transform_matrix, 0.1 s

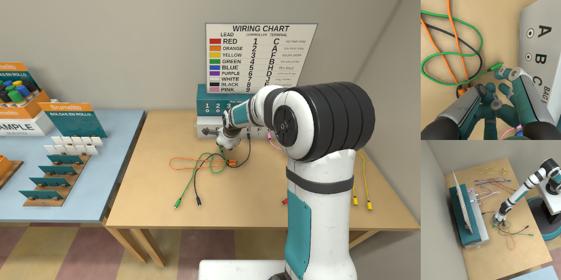R 637 120 900, 34 7 -94, 47 -88 11, 22, tips 0 24 107, 23 -8 147, 14 20 147, 4 -7 126, 23 9 80. Base. Head 0 45. Camera 24 187 1557, 71 0 -71, 0 -100 0
matrix: 0.814 0.468 0.343 0.637 0.477 -0.877 0.065 0.120 0.331 0.111 -0.937 0.900; gripper: 0.022; thumb: 0.000 0.024 0.107; index: 0.023 -0.008 0.147; middle: 0.014 0.020 0.147; ring: 0.004 -0.007 0.126; little: 0.023 0.009 0.080
base: 0.000 0.000 0.000
head: 0.001 0.785

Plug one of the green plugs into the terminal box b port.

matrix: 0.889 0.273 0.369 0.635 0.295 -0.955 -0.006 0.120 0.351 0.114 -0.929 0.901; gripper: 0.030; thumb: 0.000 0.028 0.099; ring: 0.010 -0.014 0.115; little: 0.020 0.006 0.093
